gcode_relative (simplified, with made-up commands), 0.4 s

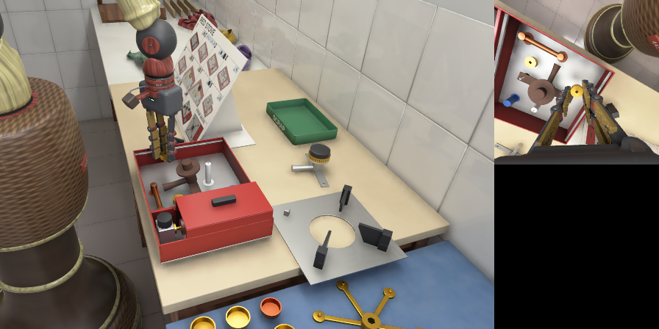R 425 -103 81, 0 0 -100, -68 73 0, 24. Base. Camera 473 -925 632, 15 80 -58, 99 -15 5

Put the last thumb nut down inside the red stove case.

G91 G1 X-10.3 Y-2.3 Z-16.8 A0.0 B-0.1 C-25.2 S19.9
